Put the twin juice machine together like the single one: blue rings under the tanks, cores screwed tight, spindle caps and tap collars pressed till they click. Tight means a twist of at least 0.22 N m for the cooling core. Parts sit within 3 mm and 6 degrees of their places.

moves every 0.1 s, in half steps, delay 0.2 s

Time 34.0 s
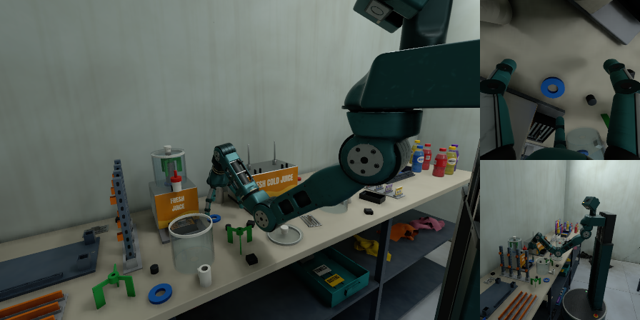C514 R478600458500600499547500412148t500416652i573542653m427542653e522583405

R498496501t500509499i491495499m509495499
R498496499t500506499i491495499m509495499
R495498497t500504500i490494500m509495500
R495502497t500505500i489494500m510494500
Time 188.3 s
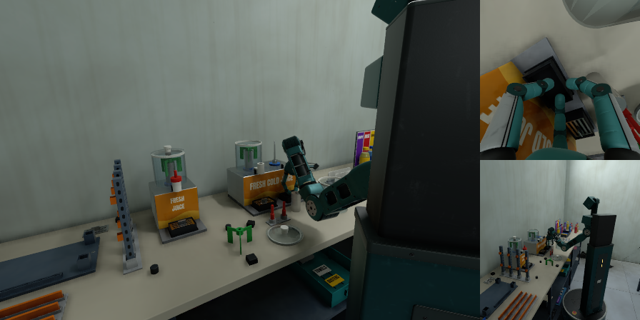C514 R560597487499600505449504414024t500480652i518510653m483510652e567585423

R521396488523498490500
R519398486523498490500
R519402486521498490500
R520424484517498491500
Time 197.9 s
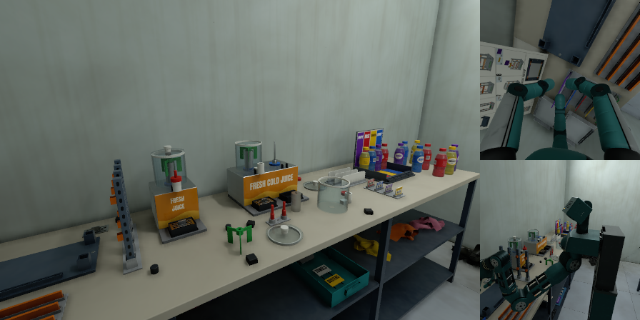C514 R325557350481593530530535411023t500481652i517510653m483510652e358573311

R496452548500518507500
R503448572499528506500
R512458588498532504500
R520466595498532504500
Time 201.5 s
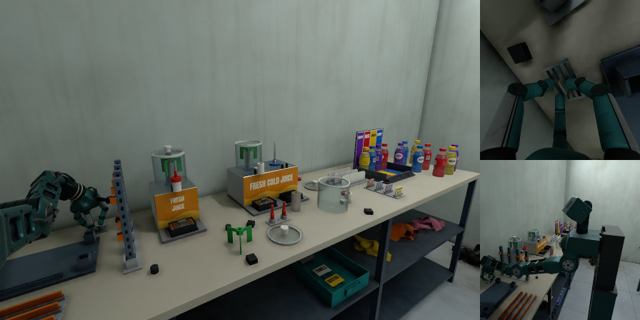C514 R359607440498597523449519416023t500481652i517510653m483510652e384556355

Rt500504500i495497500m504498500
Rt500504500
Rt500504500i495497500m504498500
Rt500504500i495497500m504498500
Rt500504500i495497499m504498500
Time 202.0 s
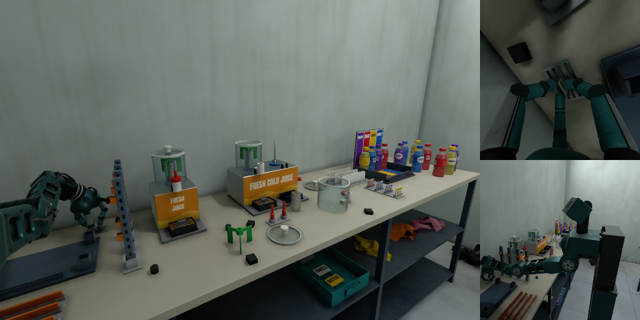C514 R359607440498597523449519416015t500484652i513508653m485508652e384556355

Rt500505500i499499499m504497500
Rt500499500m505497500
Rm505497499
Rm506497499
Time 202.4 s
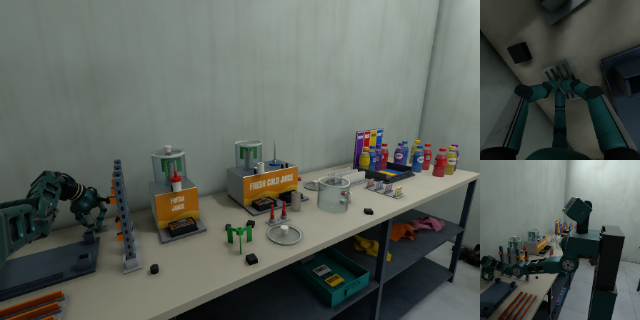C514 R359607440498597523449519416009t500488653i511506653m488507653e384556355

Rt500503499i496498498m504498498
Rt500508497i490494495m509495495
Rt500513494i484491490m514492490
Rt500512494i482490489m516491489
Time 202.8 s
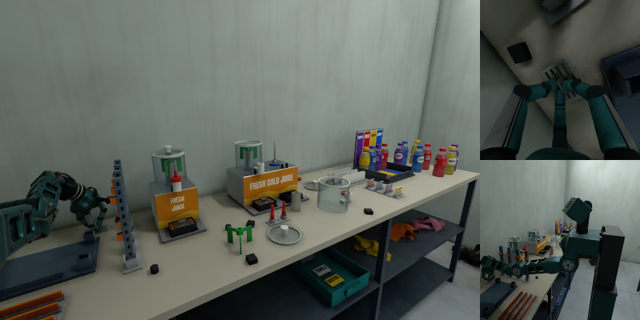C514 R359607440498597523449519416007t500487652i511507653m492504653e384556355

hold
Rm514492490
hold
hold
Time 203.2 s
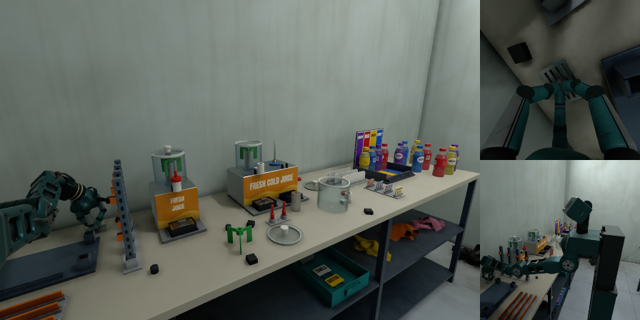C514 R359607440498597523449519416001t500492651i510506652m494503651e384556355

R500490500
R500480500
R500474500
R500474500
R500484500
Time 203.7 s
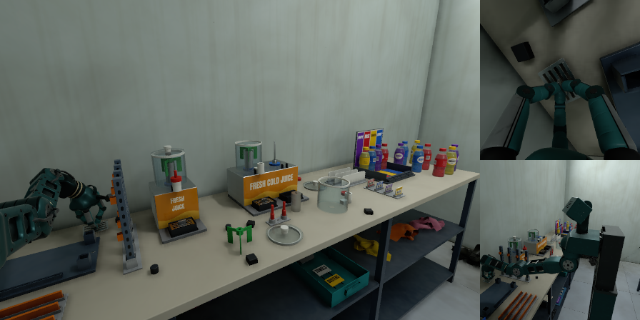C514 R359605440498597523449519416001t500492651i510506652m495503651e384556355

hold
hold
R480480483504498499500
R458460464506496498500
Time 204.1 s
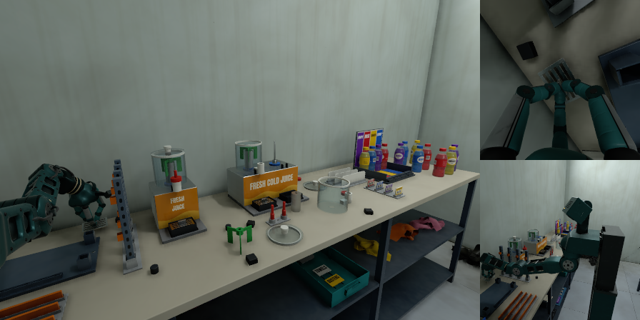C514 R359602440498597523449519416001t500492651i510506652m495503651e384555355

R443452445508494497500
R441446439510494497500
R450434442510494497500
R465420449509492496500
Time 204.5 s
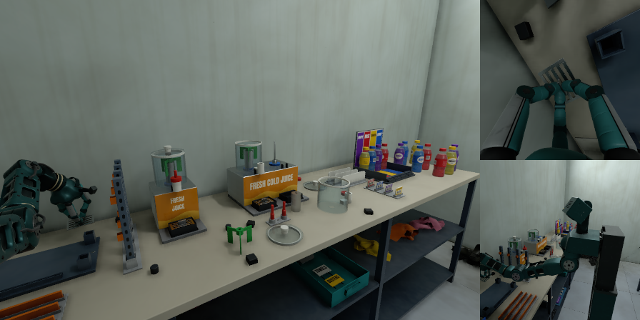C514 R349593432498596528452524416001t500492651i510506652m495503651e380560351

R477410452508490494500
R484408455506490495500
R487408452506492495500
R490410445506492495500
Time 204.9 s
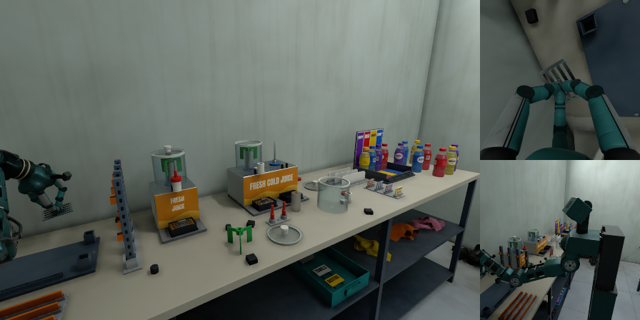C514 R342575421499594535459532415001t500492651i510506652m495503651e374562344

R493418436508492497500
R492424429506492498500
R491434420504492499500
R489444414506492501500
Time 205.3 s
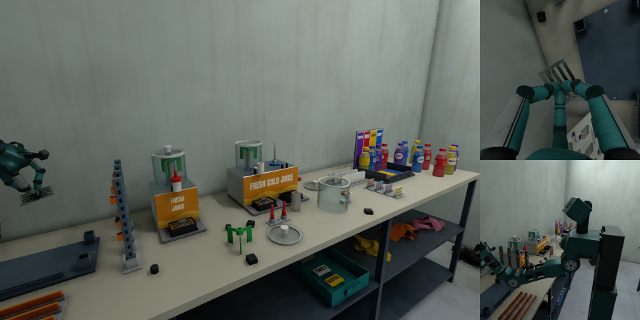C514 R340556408499591541465538414001t500492651i510506652m495503651e368560340

R486458406507488502500
R483472403505486504500
R483490399504482502500
R483506399506478501500
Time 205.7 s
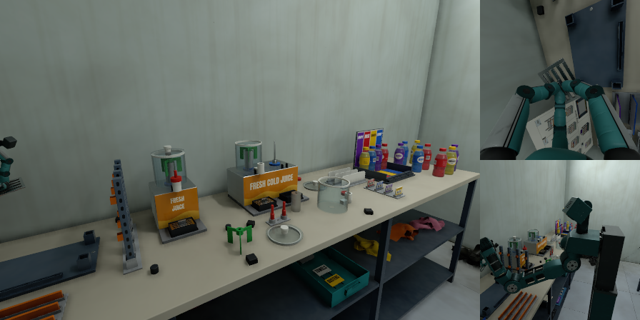C514 R337545388494589545471542414001t500492651i510506652m495503651e361560332

R481520400503476500500
R484530400500474497500
R495534402500474497500
R505534402502474499500
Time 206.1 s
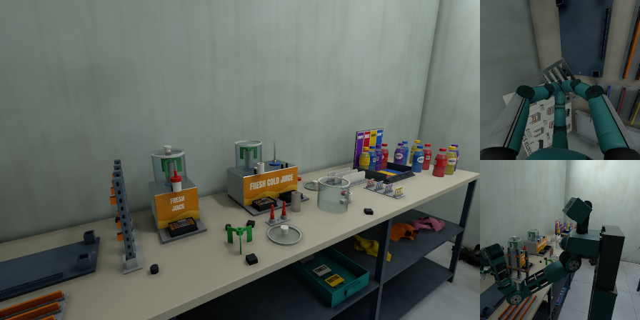C514 R333547366485587546486544412001t500492651i510506652m495503651e356566318

R516534404500474500500
R525536409499476498500
R526540431498480497500
R523538453496486495500
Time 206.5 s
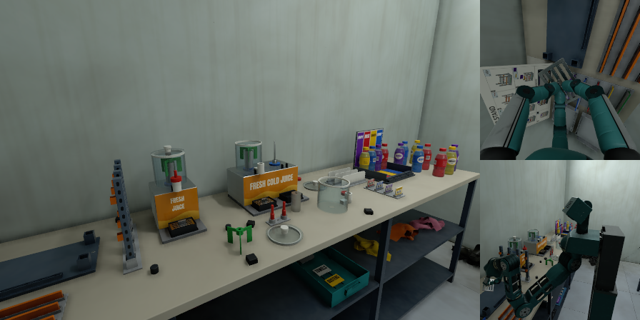C514 R335554344476587544504546411001t500492651i510506652m495503651e357576303

R513524478498492497500
R505508494
hold
hold
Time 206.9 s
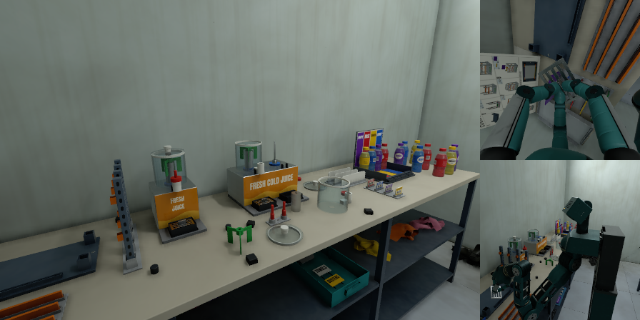C514 R339561335474588540513545411001t500492651i510506652m495503651e362584296

hold
B499500497
B498500491
B496500483
B495500476
